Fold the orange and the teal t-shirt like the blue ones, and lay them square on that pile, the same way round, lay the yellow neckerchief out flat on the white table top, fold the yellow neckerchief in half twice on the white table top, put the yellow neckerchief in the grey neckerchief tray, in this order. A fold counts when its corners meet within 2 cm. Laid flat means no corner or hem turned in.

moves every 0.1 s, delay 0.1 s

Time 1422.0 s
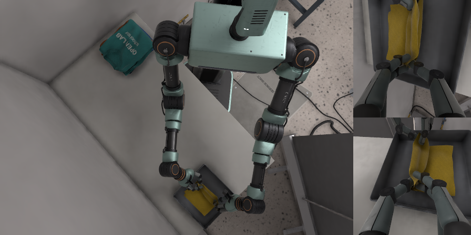C584 R532820201563568463444507417000t500499645i512509650m488514643e502785300 L555819179454588488565543563000t500500645i512489649m488486642e600760262

R504504502 L505505500502500498500
R502504501 L503503498501500498500
hold
hold
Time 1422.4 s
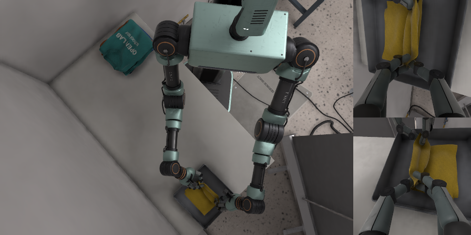C584 R533821202564567464445508417000t500499645i512509650m488514643e503785301 L556820180456589490566540564000t500500645i512489649m488486642e600759262

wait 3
R501501499 L501502498
R501501500 L502502499501500499500
R502502501501499499500 L503502500501500498500
R503502501502499498500 L503502500502500497500
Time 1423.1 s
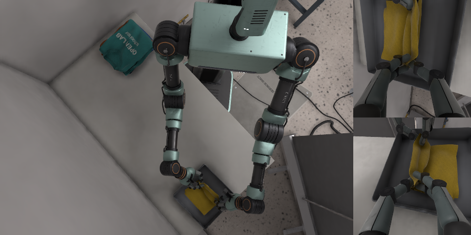C584 R533821202564567464445508417000t500499645i512509650m488514643e503785301 L556821181457590491566539564000t500500645i512489649m488486642e600759262

R503502502502499498500 L504503501502499497500
R504503503502499498500 L505502501502499496500
R505504504502498497500 L506503502503499495500
R505503504502498497500 L505502501503500495500
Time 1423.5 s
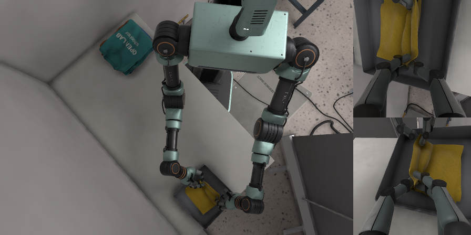C584 R535821203567566466446512416000t500500645i512509650m488514643e503785301 L558821182461592493567534566000t500500645i512489649m488486642e599760262

R504503503502499498500 L504502501502500496500
R503502502502499498500 L504502501501500497500
R503502501 L504502500501499498500
hold
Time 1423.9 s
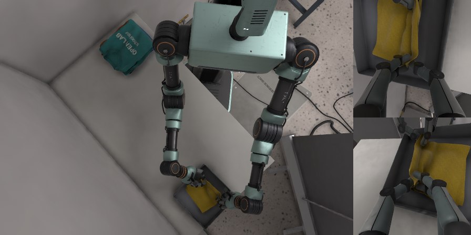C584 R536822205570564469448516416000t500500645i512509650m488514643e503785301 L559821184465594495569529567000t500500645i512489649m488486642e598759262

R501502500 L502502498501500499500
hold
hold
hold
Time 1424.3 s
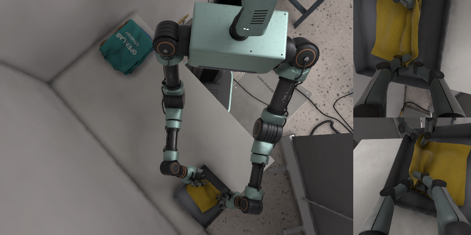C584 R537822205570564469449516416000t500500645i512509650m488514643e503785301 L559821184466594496569528567000t500500645i512489649m488486642e598759262

hold
R500501498 L501501496
R499501497499501501500 L500502496499500500500
R497501496498501502500 L500502496499500501500
R497501496498501503500 L500502496499500501500
R496501495498501503500 L500502495499500502500
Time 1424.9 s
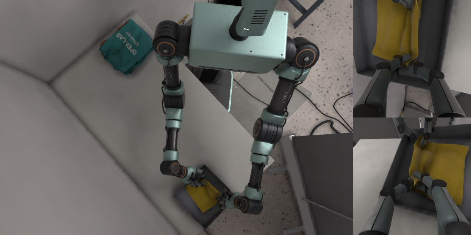C584 R536822205569565468448514416000t500500645i512509650m488514643e503785301 L559822183465594495569529567000t500500645i512489649m488486642e598759262

R496501495497502503500 L499502495499500502500
R496501495497502503500 L499503495499500502500
R496501495497502503500 L499502495
R496501495497501503500 L499502495499500502500
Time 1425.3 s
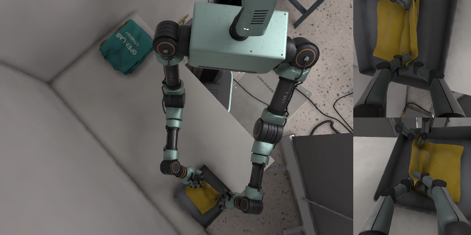C584 R534822203566566464445509417000t500500645i512509650m488514643e503786302 L558822182463593494568532566000t500500645i512489649m488486642e598758261

R496501496498501503500 L499502495
R497501496498501503500 L500502495499500501500
hold
R499502497 L501502496
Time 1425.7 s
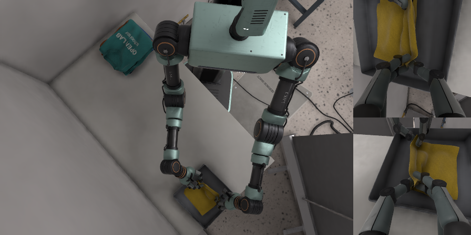C584 R533822202563567460444504417000t500500645i512509650m488514643e503786302 L557822182461592493567534566000t500500645i512489649m488486642e599758261

L501502497
hold
hold
L502502497500500500500
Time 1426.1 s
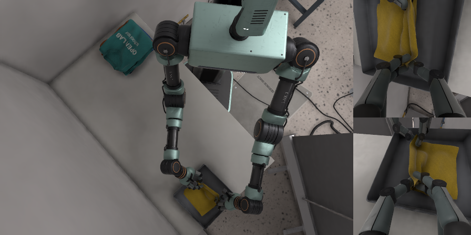C584 R533822201562567460444503417000t500500645i512509650m488514643e503786302 L557822181461592493567534566000t500500645i512489649m488486642e599758261

Rt500526481i500468482 Lt500475482i500531484m500506498
Rt500516488i500477488m500496499 Lt500484489i500522489m500504500
Rt500497497i500495494m500501502 L501501497t500504497i500506495m500499502
Rt500482500i500508497m500505504 Lt500518501i500494498m500496504
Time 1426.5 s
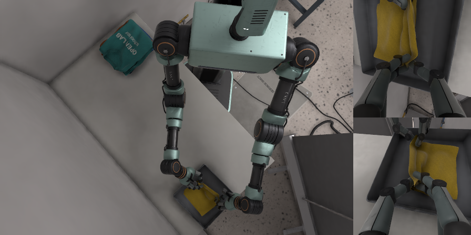C584 R533822201562567460444503417000t500499645i512509649m488513643e503786302 L557822181460592493567534566000t500500645i512489649m488486643e599758261

Rt500480501i500510497m500506504 Lt500521501i500491498m500495504
Rt500481501i500511498 Lt500520501i500489499
R501501499t500492501i500507500 Lt500509501i500494500
Rt500499500i500502500 Lt500501500i500498500
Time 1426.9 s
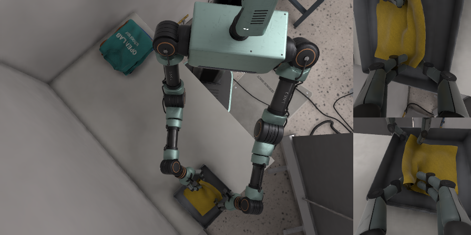C584 R532822201562567460444503417023t500479645i512518646m488519647e503786302 L557822181461592492567534566023t500521645i512481646m488481647e599758261

Ri500500501
hold
Lm500500499
L501502499
R502501500
R504501501501500499500 L503502500501500499500
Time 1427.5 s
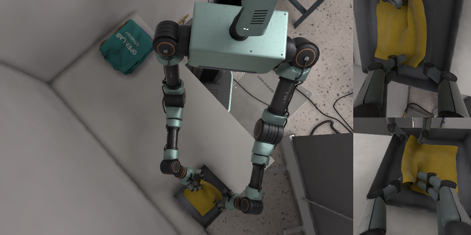C584 R532822201562567460444503417023t500479645i512519647m488519647e503786302 L557822181461592492567534565023t500520645i512481646m488481646e599758261

R505501503501499498500 L504501500502500498500
R505501504502499498500 L505500501502500497500
R505501505503499497500 L505499502502499496500
R506498506503499497500 L504498502502499497500
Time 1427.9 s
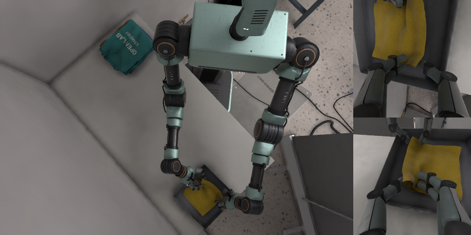C584 R534822203564567461445505417023t500479645i512519647m488519647e504786303 L559821182463593494568531566023t500520645i512481646m488481646e599758261

R505497506502499498500 L504497501502500498500
R504495505502500498500 L504496499
R503494504502500498500 L504495499501500499500
R502492503 L504494499
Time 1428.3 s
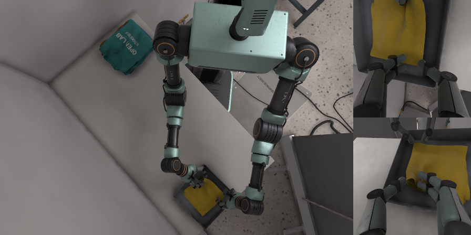C584 R536820206566566464446510417023t500479645i512519647m488519647e504787304 L560819183466594496569528567023t500520645i512481646m488481646e598759262

R501492503501500499500 L503494498500501501500
R500492503502501500500 L503494498500501502500
R500493502 L503493498499501503500
R500492501501501500500 L502492498499500503500
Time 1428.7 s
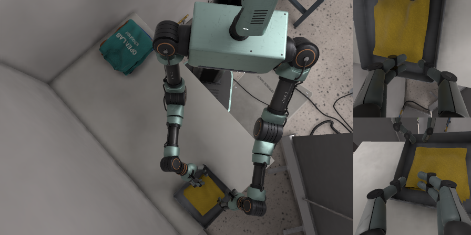C584 R536816208567565465445512417023t500479645i512519647m488519647e504787305 L561816183466594496569528567023t500520645i512481646m488481646e599760262

R499492502501501500500 L502492498499500503500
R499492502 L502492498499500503500
R499492502501501501500 L502493498499501503500
R499492501 L502492497499501503500
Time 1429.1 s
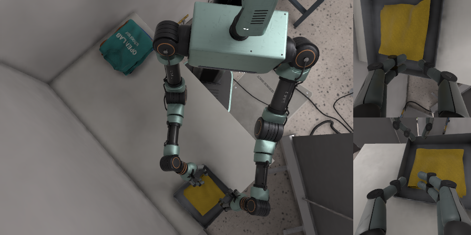C584 R535812209567566465444513418023t500479645i512519647m488519647e505788306 L562812183462592494568532566023t500520645i512481646m488481646e601762263

R499491501 L502491497
R499492501501501500500 L502492498500500503500
R499492501 L501492498
R499494501 L502494498499500502500
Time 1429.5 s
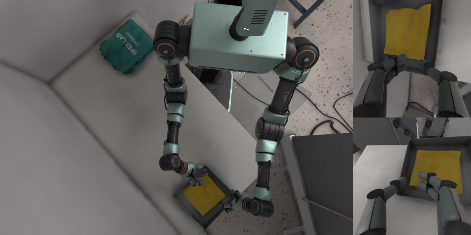C584 R534808210566567465443513419023t500479645i512519647m488519647e505788306 L562808183458591494567535565023t500520645i512481646m488481646e602762263

R500495500 L501495498
R500497500 L501498498500501501500
R500499499
R500501499501500500500 L501500498
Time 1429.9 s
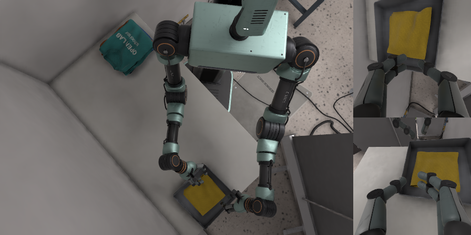C584 R534806211566567464443514419023t500479645i512519647m488519647e505788306 L563805183457590493567537564023t500520645i512481646m488481646e603763263

hold
R501501499
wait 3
R501502498 L500502497
R501502497 L500503496
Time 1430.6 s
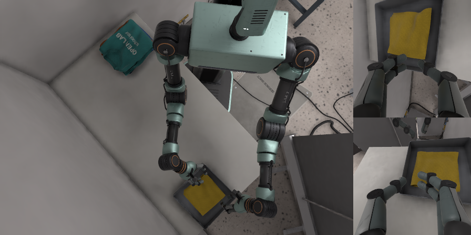C584 R533805211566567465443514419023t500479645i512519647m488519647e505788306 L563805183456590493567537564023t500520645i512481646m488481646e603763263

R501502497
hold
hold
R500501498
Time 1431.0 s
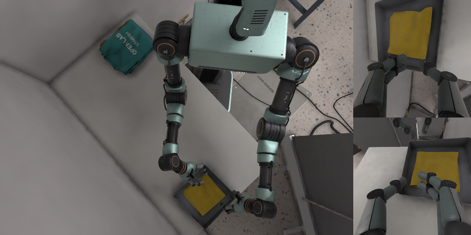C584 R534806210566567465443514419023t500479645i512519647m488519647e505788305 L562805182456590493567537564023t500520645i512481646m488481646e603762263

R500501497500501501500 L499502497499499501500
R499502494500501502500 L498502495499498502500
R497502491501501503500 L495503494497497503500
R495502487501502504500 L492503492496495504500
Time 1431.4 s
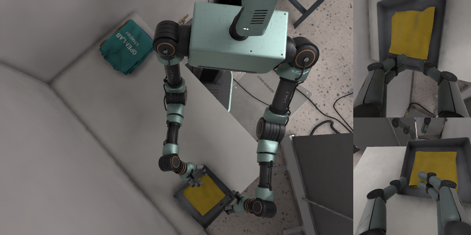C584 R533806209564568464442513420023t500479645i512519647m488519647e505787305 L562805181455589491565539565023t500520645i512481646m488481646e603762263

R493503482501503505500 L488505490494493506500
R491505479502504507500 L486506488492492507500
R491506479502504508500 L486508488491492508500
R492506480502504508500 L486508488491491508500
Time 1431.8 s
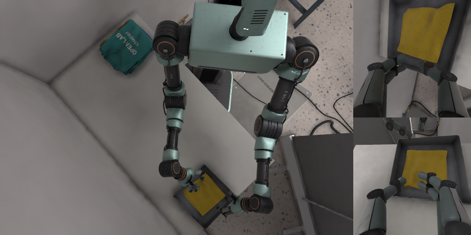C584 R529807202557574464437510423023t500479645i512519647m488519647e504784300 L556806178449584478555551567023t500520645i512481646m488481646e602766266

R492507481502504508500 L487508489492491508500
R492508482502504507500 L487508490492491508500
R493509484501504507500 L487510491492491508500
R493509485502504508500 L487511491491491508500
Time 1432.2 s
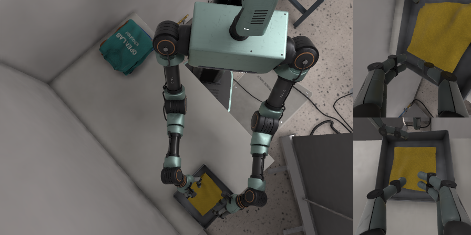C584 R525810195547580463433505426023t500479645i512519647m488519647e504780293 L550809173444574462540564566023t500520645i512481646m488481646e600771271

R493510486502504507500 L487512490492493507500
R492512486501503506500 L486514490494494505500
R491519487 L484517488496496503500
R491522487500501501500 L483520488
